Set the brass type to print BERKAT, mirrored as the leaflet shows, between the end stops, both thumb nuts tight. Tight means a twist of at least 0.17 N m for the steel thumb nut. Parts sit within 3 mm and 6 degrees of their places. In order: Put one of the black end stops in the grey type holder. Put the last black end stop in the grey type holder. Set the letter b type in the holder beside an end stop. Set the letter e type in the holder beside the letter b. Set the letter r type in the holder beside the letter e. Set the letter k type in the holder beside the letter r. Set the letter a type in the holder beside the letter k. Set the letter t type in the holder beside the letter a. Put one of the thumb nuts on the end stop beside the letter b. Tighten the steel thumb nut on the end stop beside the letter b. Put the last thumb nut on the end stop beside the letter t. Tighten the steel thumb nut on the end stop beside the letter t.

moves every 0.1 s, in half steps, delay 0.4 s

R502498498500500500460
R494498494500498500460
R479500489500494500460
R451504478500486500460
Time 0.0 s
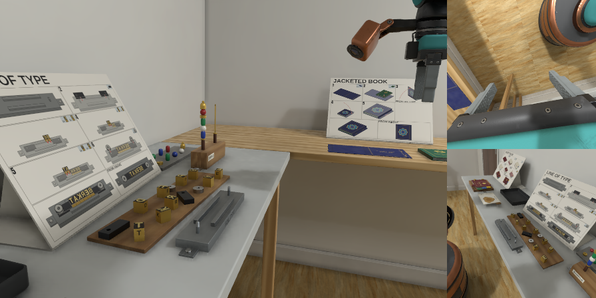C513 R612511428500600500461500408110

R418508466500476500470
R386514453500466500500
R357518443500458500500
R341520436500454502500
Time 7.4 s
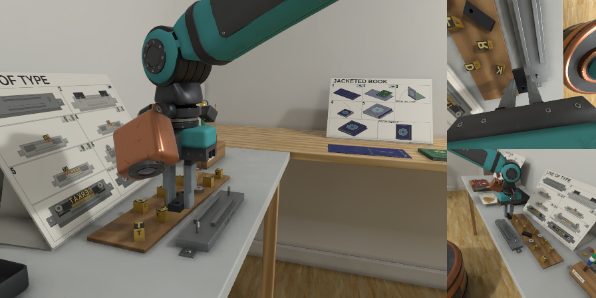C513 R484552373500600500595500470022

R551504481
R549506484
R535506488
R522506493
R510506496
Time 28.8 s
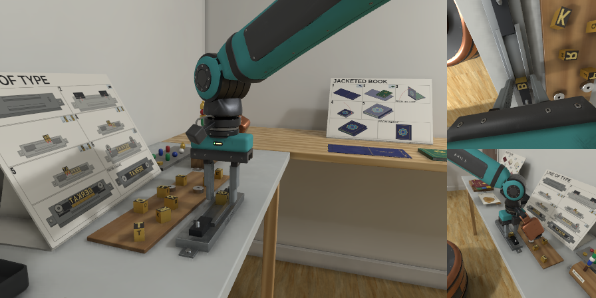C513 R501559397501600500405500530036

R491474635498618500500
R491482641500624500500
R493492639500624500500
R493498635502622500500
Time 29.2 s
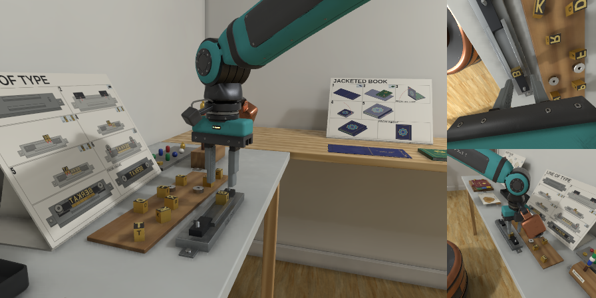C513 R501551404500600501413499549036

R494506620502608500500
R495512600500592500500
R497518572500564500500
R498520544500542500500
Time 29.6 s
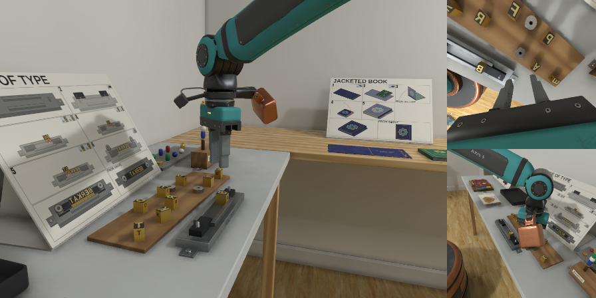C513 R499548425500600500462500592036

R499516522
R500506508
hold
hold
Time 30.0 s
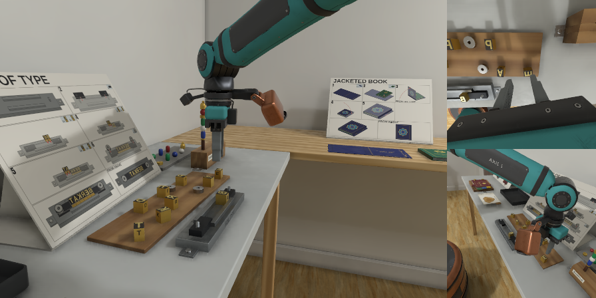C513 R498550443500600500515500599036

hold
R502510498
R504524496500502500500
R504538496
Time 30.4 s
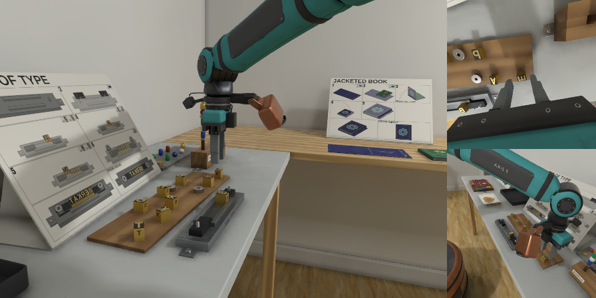C513 R498552446500600500524500597036

R502540498
R502534498
R502524498
R502512498
hold
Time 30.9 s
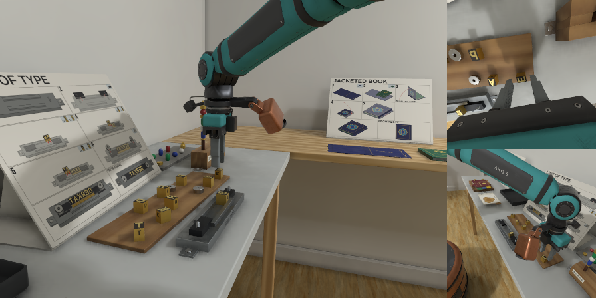C513 R498555446500600500525500597036

hold
R500498498500500500464
hold
hold
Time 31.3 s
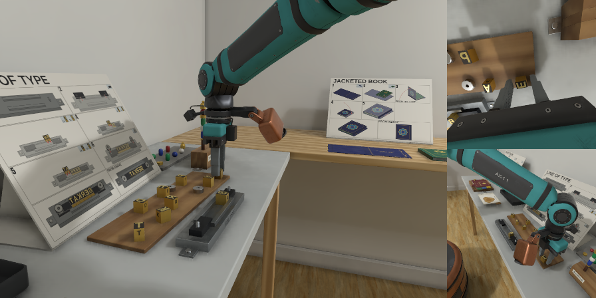C513 R498561446500600500525500597036

hold
hold
hold
R502486498
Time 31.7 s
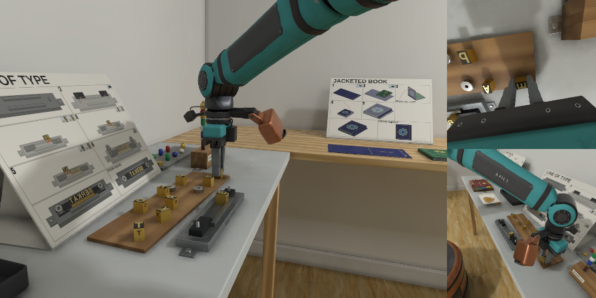C513 R498561446500600500525500597022

R502472494502498500500
R501448482502488500500
R502432464502472500500
R503432432500446500500
R503446402500420500500
R504462380500404500500
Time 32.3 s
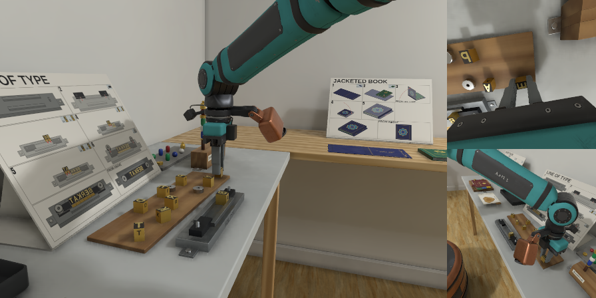C513 R498559446500600500525500597021

R504476368500396500500
R505484366500394500500
R505492366498392500500
R506496368500392500500
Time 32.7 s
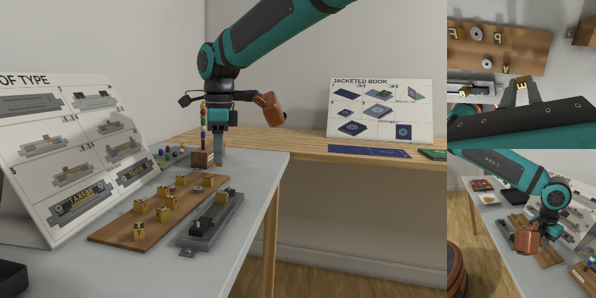C513 R498550435500600500494500600021

R506502372500396500500
R504508386500408500500
R505514402498422500500
R503518432498444500500
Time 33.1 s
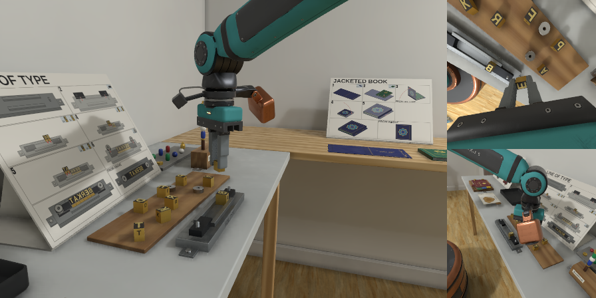C513 R499548415500600500440500580021

R502520456498464500500
R501512476
hold
hold
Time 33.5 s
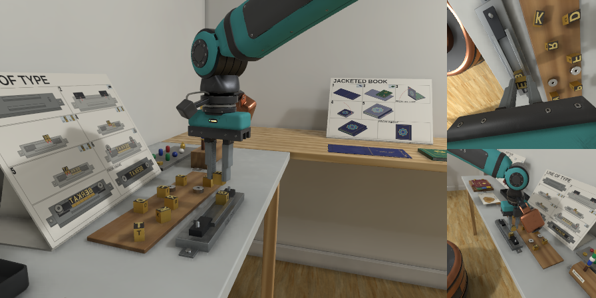C513 R500549397500600500409500541021

R502498498
hold
hold
hold
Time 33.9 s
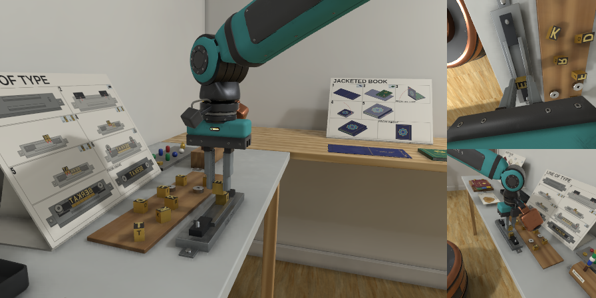C513 R500552393500600500405500530021

R502502498502500500500
R502508498
R502516498
R500520500
R500522500
R500518500
R502516500
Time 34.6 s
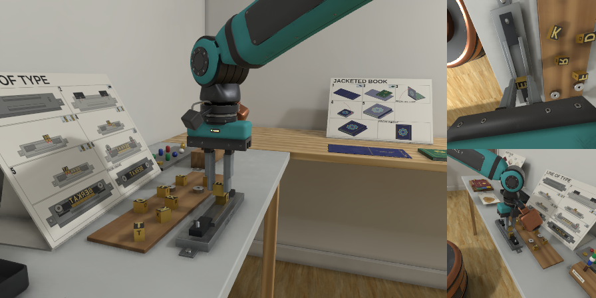C513 R500553393500600500405500530021

R502512500
R502510500
R502508500
hold
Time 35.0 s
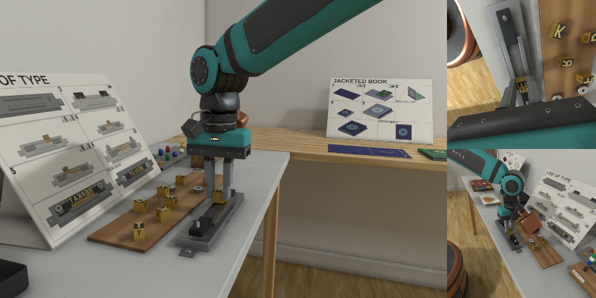C513 R500557393500600500405500530021

hold
hold
hold
R500498498500500500515
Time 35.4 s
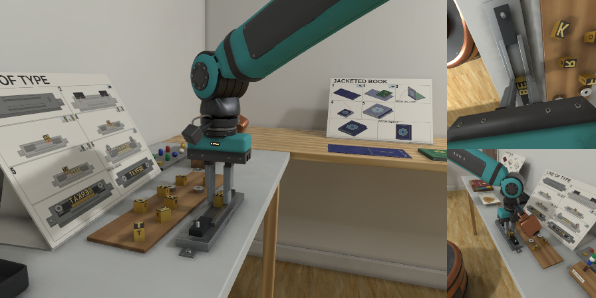C513 R500559394500600501405500530021

hold
hold
hold
hold
hold
